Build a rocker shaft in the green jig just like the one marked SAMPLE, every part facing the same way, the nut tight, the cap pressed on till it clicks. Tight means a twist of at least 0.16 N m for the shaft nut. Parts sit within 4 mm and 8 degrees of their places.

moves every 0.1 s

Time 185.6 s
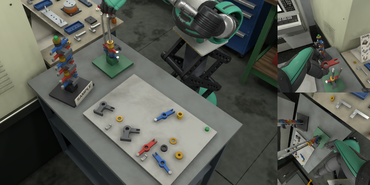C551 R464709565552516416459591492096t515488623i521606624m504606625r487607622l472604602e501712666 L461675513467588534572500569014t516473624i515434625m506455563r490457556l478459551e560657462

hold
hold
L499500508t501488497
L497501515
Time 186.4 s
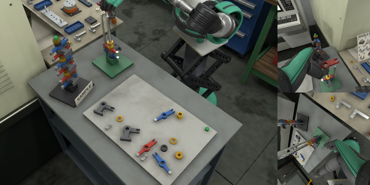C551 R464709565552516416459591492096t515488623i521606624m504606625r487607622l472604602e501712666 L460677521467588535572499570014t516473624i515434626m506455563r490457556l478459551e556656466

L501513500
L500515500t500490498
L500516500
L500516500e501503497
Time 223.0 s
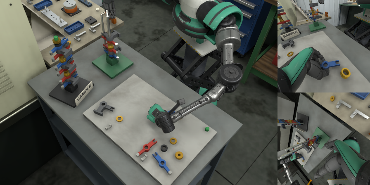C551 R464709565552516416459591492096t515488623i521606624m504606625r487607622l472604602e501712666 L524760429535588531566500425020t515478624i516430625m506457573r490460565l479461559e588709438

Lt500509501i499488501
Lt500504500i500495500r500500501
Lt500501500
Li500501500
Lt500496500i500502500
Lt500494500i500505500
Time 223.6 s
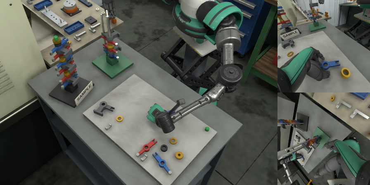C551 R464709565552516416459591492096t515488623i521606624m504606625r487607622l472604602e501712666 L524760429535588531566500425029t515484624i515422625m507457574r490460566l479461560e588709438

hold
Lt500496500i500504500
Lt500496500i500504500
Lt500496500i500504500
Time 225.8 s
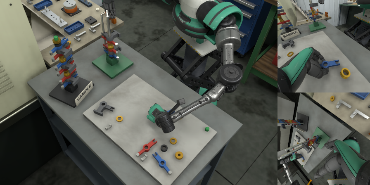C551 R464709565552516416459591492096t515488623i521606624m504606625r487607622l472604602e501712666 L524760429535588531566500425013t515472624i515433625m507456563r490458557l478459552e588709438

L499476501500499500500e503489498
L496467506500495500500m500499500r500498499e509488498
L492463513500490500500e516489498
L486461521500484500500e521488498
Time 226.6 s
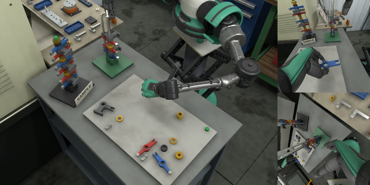C551 R464709565552516416459591492096t515488623i521606624m504606625r487607622l472604602e501712666 L512730446519588543592499461014t515472624i515433625m507455563r490457556l478458551e602700437

L479461532500474501500
L479461533500474501500
L479461533500474500500
L479461533500474500500
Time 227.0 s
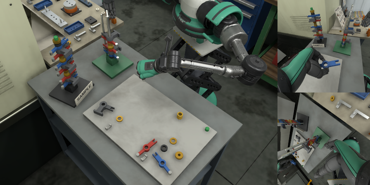C551 R464709565552516416459591492096t515488623i521606624m504606625r487607622l472604602e501712666 L503714459502589546600499497014t515472624i515433625m507455563r490457556l478458551e607697438

L479461534500474501500e493484500
L479461534501474501500
L479461534501474500500
L479462534501474500500
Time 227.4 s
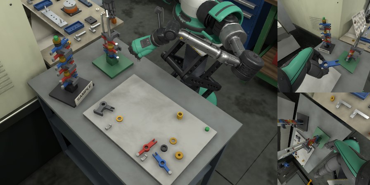C551 R464709565552516416459591492096t515488623i521606624m504606625r487607622l472604602e502712666 L493698473485588544594500533014t515472624i515433625m507455563r490457556l478458551e602690438

L479461534500474500500
L479461534500474500500
L478462534500474500500e455464514
L476466535500477500500e453461521
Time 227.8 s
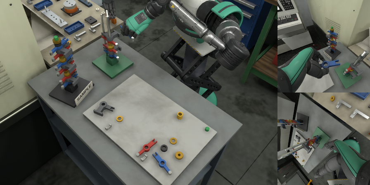C551 R464709565552516416459591492096t515488623i521606624m504606625r487607622l472604602e501712666 L484682487470588536576500565014t515472624i515433625m507455563r490457556l478458551e585678441

L475471537500480500500e454463526
L472479537500484500500e456469529
L471486536500488501500e459474532
L470494535500493501500
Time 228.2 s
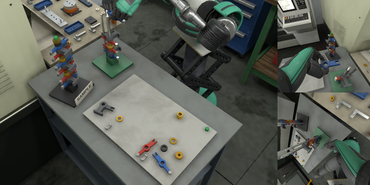C551 R464709565552516416459591492096t515488623i521606624m504606625r487607622l472604602e501712666 L472674502463588528561500580014t515472624i515433625m507455563r490457556l478458551e566664453

L470499534500496500500
L474502528
L480502522
L489502512
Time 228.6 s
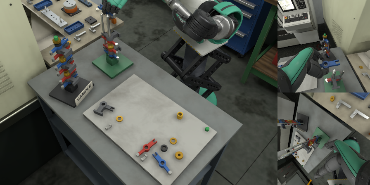C551 R464709565552516416459591492096t515488623i521606624m504606625r487607622l472604602e501712666 L462675513463589528559500581014t515472624i515433625m507455563r490457556l478458551e554661463

hold
hold
L501499499500500501500
hold
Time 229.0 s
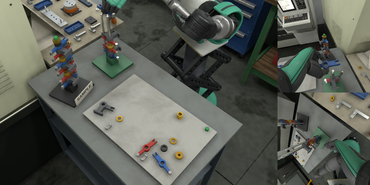C551 R464709565552516416459591492096t515488623i521606624m504606625r487607622l472604602e501712666 L461675513462588528559500581014t515472624i515433625m507455563r490457556l478458551e553661464

hold
hold
hold
L500500508500501501500
L499501516t500489497i501512497
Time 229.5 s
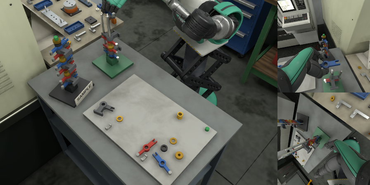C551 R464709564552516416459591492096t515488623i521606624m504606625r487607622l472604602e501712666 L461675515461588528560501580014t515472624i515433625m507455563r490457556l478458551e553661464

L498502520500501502500i501511497e495495509
L498502518500501502500t500490497
L500505511
L501509504
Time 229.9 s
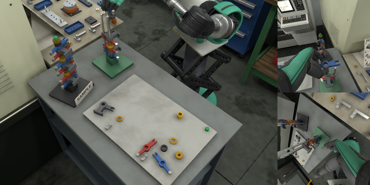C551 R464709565552516416459591492096t515488623i521606624m504606625r487607622l472604602e501712666 L460677521460587528560502580014t515473624i515433625m507455563r490457556l478458551e551660467

L501513499
L500515499t501490498i502510498
L500516499
L500516500
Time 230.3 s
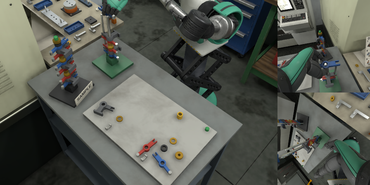C551 R464709565552516416459591492096t515488623i521606624m504606625r487607622l472604602e501712666 L460684521460587528560502580014t515473624i515433625m507455563r490457556l478458551e550663466

L501515499
L502513499
L501508499
hold
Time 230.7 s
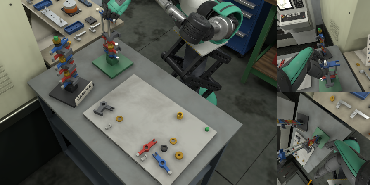C551 R464709565552516416459591492096t515488623i521606624m504606625r487607622l472604602e501712666 L461689521460587528560502580014t515473624i515433625m507455563r490457556l478458551e550665464

hold
L501499500
hold
hold
hold
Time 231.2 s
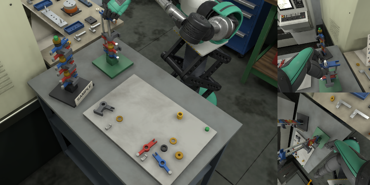C551 R464709565552516416459591492096t515488623i521606624m504606625r487607622l472604602e501712666 L461688521460587528560502580014t515473624i515433625m507455563r490457556l478458551e550665464

L500499500500498500500
L500501500500496500500
L500506501500496500500
L501514501e500500500
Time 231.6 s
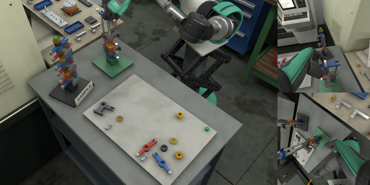C551 R464709565552516416459591492096t515488623i521606624m504606625r487607622l472604602e501712666 L461689521459587527557502582014t515473624i515433625m507455563r490457556l478458551e550665465

L501525500
L500533500500501500500
L500539500
L500539501500502500500t502490498i501510497
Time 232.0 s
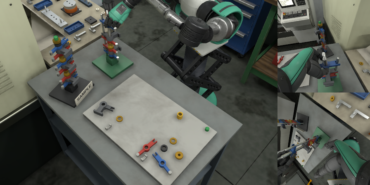C551 R464709565552516416459591492096t515488623i521606624m504606625r487607622l472604602e501712666 L461700521459587527557502582014t515473624i515433625m507455563r490457556l478458551e549669463

L500533501
L500525501e499507497
L501517500
L501511500
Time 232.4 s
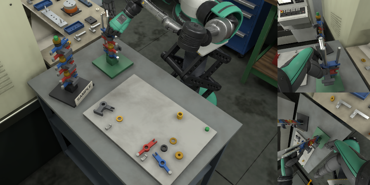C551 R464709565552516416459591492096t515488623i521606624m504606625r487607622l472604602e501712666 L460714521459587527558502581014t515473625i515433625m507455563r490457556l478458551e548673461

hold
L500501500
L500500500
hold
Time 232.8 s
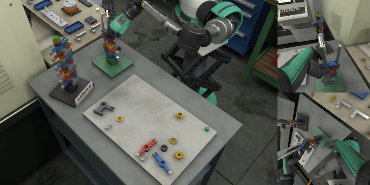C551 R464709565552516416459591492096t515488623i521606624m504606625r487607622l472604602e501712666 L460715521459587527558502581014t515473625i515434625m507455563r490457556l478458551e548674461

hold
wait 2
Lt501491498i501507499
Lt500501501i500495502m500501501
Lt500514502i499482502m499501505r500501502l500500501
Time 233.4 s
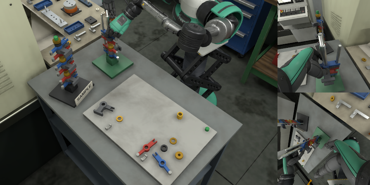C551 R464709565552516416459591492096t515488623i521606624m504606625r487607622l472604602e501712666 L460715521459587527558502581016t515474625i515430626m507455564r490457556l478458551e548674461

Lt500529501i499469500m499501508r500502506l501501504
Lt500534498i500468497m500501509r500504507l501503504
Lm500500506r500502507l500501503
Lt500513497
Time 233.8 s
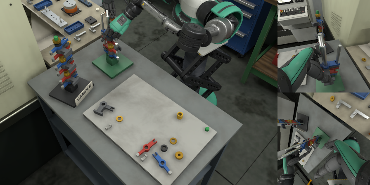C551 R464709565552516416459591492096t515488623i521606624m504606625r487607622l472604602e501712666 L460715521460587527558502581067t515508624i515396624m506456573r490460564l478460556e548674461

Lm500500501r500500502l500500502
Lt500503499m500500501r500500502
Lt500496501i501501501l501501504
L504493498t499490501i500506501
L509483494t500485501i500511502
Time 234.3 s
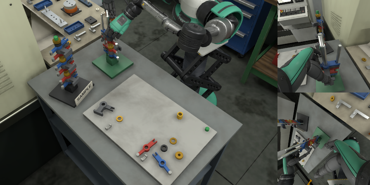C551 R464709565552516416459591492096t515488623i521606624m504606625r487607622l472604602e501712666 L461715521460587527558502581065t515507624i515398625m506456574r490460566l479461559e548674461

L518478488t500487497i500514498
L528479481t500489492i500513494
L531489471500498500500t500488484i500511488e532498477
L528500463500495500500t501491486i501511485e534501477
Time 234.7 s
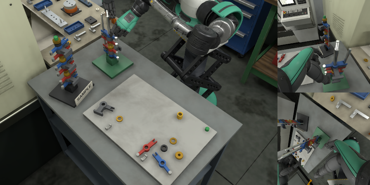C551 R464709565552516416459591492096t515488623i521606624m504606625r487607622l472604602e501712666 L471707513459587527557502582038t515489616i515416619m506456574r490460566l479461560e558672454

L518513457500490499500t500496492i501508489
L507522454500487499500t500496496i500503494
L500528453500485499500t499501500i499498500
L498529452499484499500t501494498i501504498m500500498r500499498l500500498
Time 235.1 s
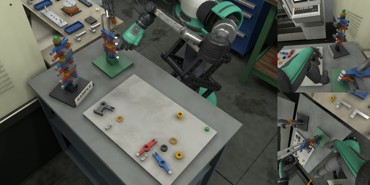C551 R464709565552516416459591492096t515488623i521606624m504606625r487607622l472604602e502712666 L475715494455587520543501590029t516483607i516423608m506456574r490460566l479461560e567677447

L498529452499484499500t500498499i500501499m500501500r500500499l500500499e509510493
L498529452499484499500t501494498i501506498m500500499r500500499
L498528452500484500500t500501500i500499501m500500501r500500501l500500501
L499528453500484500500
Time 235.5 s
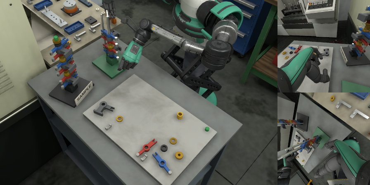C551 R464709565552516416459591492096t515488623i521606624m504606625r487607622l472604602e501712666 L474727474453588509521501598023t516479606i517427607m506457574r490460565l479461559e571682444

L499528453499485500500
L498529453499485499500e500511498
L498528453500484499500e498510499
L498528453500484500500e496510500
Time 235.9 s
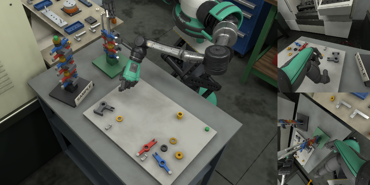C551 R464709565552516416459591492096t515488623i521606624m504606625r487607622l472604602e501712666 L473739453453588498499501600026t516481607i516425608m506457574r490460566l478461560e572687442

L498528453499484500500
L498528453499485500500
L498524460499487500500
L499518469499490500500
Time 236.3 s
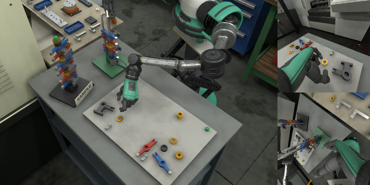C551 R464709565552516416459591492096t515488623i521606624m504606625r487607622l472604602e501712666 L472751434455588488478502598026t516482607i516425608m506457574r490460566l478461560e569693443

L499510482499494500500
L500504493500497500500
hold
hold
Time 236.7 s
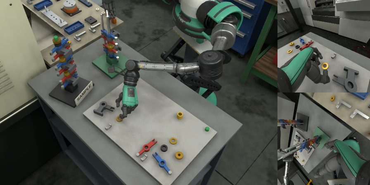C551 R464709565552516416459591492096t515488623i521606624m504606625r487607622l472604602e501712666 L472753429456588485472502596026t516482607i516425608m506457574r490460566l478461560e568694443

hold
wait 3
L501508495
L501516491e500504500
L502521491e500505500
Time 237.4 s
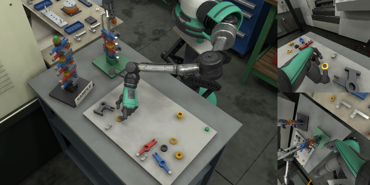C551 R464709565552516416459591492096t515488623i521606624m504606625r487607622l472604602e501712666 L472757427456588485472502596026t516482607i516425608m506457574r490460566l478461560e568695443

L501519495
L501518498
L500515500
L501509500
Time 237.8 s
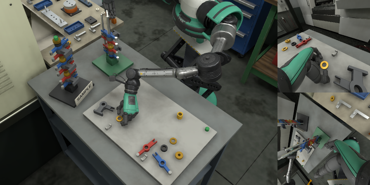C551 R464709565552516416459591492096t515488623i521606624m504606625r487607622l472604602e501712666 L472764426456588485472502596026t516482607i516425608m506457574r490460566l478461560e567698443

hold
hold
L500501500
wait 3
Lt500495500i500505500
hold
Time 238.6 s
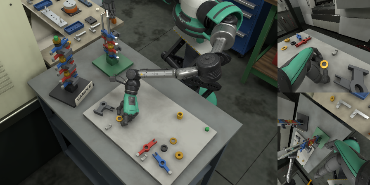C551 R464709565552516416459591492096t515488623i521606624m504606625r487607622l472604602e501712666 L473765426455588486472502596024t517480606i516427608m506457574r490460566l478461560e567699443

Li501505500
Li501505500
Li501505500
Lt499500500i500505500
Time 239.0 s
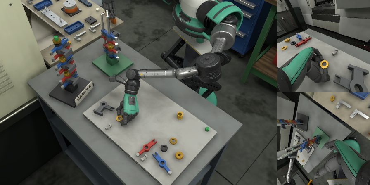C551 R464709565552516416459591492096t515488623i521606624m504606625r487607622l472604602e501712666 L473765426455588485472502596018t517478606i518433608m506457574r490460566l478461560e567699443

Lt499503500i500505500
Lt499498500i500502499
Lt500495499i501503498m500500498r500500498l501500499
Lm500500497r500500497l501500498
Lt500495499i501504499m500500497l501500497
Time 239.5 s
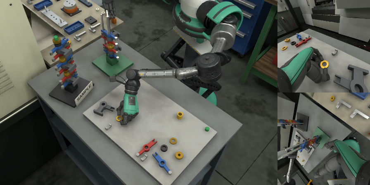C551 R464709565552516416459591492096t515488623i521606624m504606625r487607622l472604602e501712666 L473765426456588485472502596016t518476607i518434608m506456572r490460565l479461559e567699443

Lt499497499m500500497r500500497
Lt499497498i500506498r500499498l500499498
Lt499496498m500500498r500499498
Lt499495498i501507497m500500498r500499498l500499498
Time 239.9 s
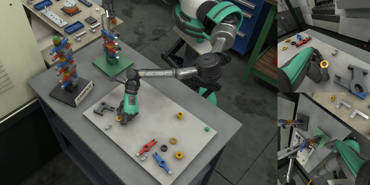C551 R464709565552516416459591492096t515488623i521606624m504606625r487607622l472604602e501712666 L473764426456588485472502596015t518476607i517434608m506456569r490459562l479460556e567699443

hold
Lt499494498i501509497m500499498r500499498l500500498
hold
L500495499t500493497i502510496m500499498r499499498l500499499
L500484499t500492496m500500498r499499498l500499499
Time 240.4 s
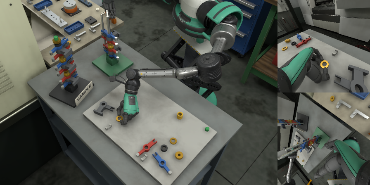C551 R464709565552516416459591492096t515488623i521606624m504606625r487607622l472604602e501712666 L473763426456588485472502596016t518475607i517434608m506455566r490458559l478459553e567698443

L499471503500503500500m500500497r500499498l500499498
L500462511500507500500t499495497i501507497r500499498e511482496
L502459520500512500500t499497498i501506498m500500498e516480495
L503458529500517500500t499496497i501507497e521483494
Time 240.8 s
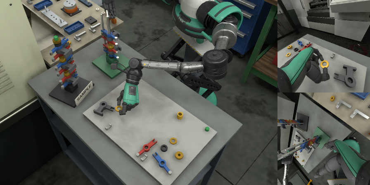C551 R464709565552516416459591492096t515488623i521606624m504606625r487607622l472604602e501712666 L473748432454588491485502599016t518475607i518434609m506455563r490457557l478459551e572692442

L503457534500521500500t499495497i501508496r500500499e521485495
L503458536500522500500t499494497i501509496e520486496
L502458536501522500500t500493497i502510495e519486497
L502458536501523500500t500492496i502511494e515486499
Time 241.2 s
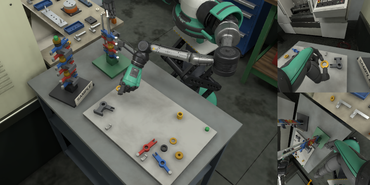C551 R464709565552516416459591492096t515488623i521606624m504606625r487607622l472604602e501712666 L474731447454588505516502599015t518475607i517434609m506455563r490457556l478459551e580686440

L502457537501523500500t500491496i502512494
L502458537501522500500
L502458536500522500500
L501458536500523500500
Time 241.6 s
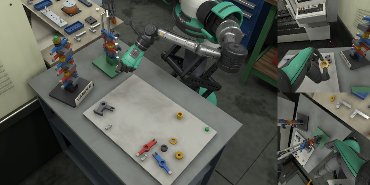C551 R464709565552516416459591492096t515488623i521606624m504606625r487607622l472604602e501712666 L475713463458588520547503588015t518475607i517434609m506455563r490457556l478459551e585681440

L501458536501523500500e503487503
L502458536501522500500e500486504
L502458537501522500500e497488504
L501458537501522500500t499493496i502510495e493488505
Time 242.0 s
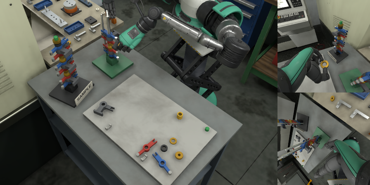C551 R464709565552516416459591492096t515488623i521606624m504606625r487607622l472604602e501712666 L476696479467588533572502569015t518475607i517434609m506455563r490457556l478459551e585676441

L499460537500522500500t499492496i502511495e488487507
L496462538500521500500t499491496i502512495e483486509
L490469540501518500500t500492496i502511495e478487511
L483477541501514500500t500493496i502510495
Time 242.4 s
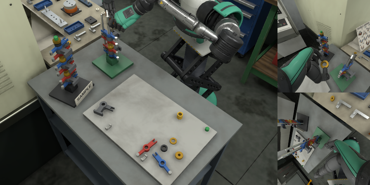C551 R464709565552516416459591492096t515488623i521606624m504606625r487607622l472604602e501712666 L474681496477588541589501546015t517475607i517434609m506455563r490457556l478459551e578670445

L477486540500509500500t500494497i502509496m500499499l500499499
L473494538500505501500t499496497i501508496
L473500533t499495497i501509496
L476503527t500493496i502510495
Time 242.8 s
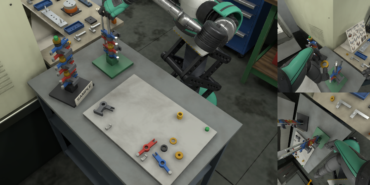C551 R464709565552516416459591492096t515488623i521606624m504606625r487607622l472604602e501712666 L463679511480589542592502540016t517475607i517434609m506454562r490457556l478458550e564667453

L484503518i502511494e484494513
L493501508i502510495
Lt499495497i502509496
Lt498497498i501507497
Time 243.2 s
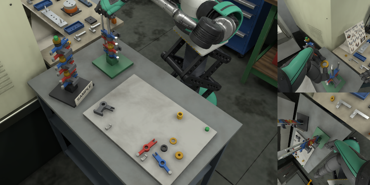C551 R464709565552516416459591492096t515488623i521606624m504606625r487607622l472604602e501712666 L460680514480588542591502540016t518475607i518434609m506454562r490457556l478458550e560665456

Lt499497498
hold
L500500500
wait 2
L499500507499501500500
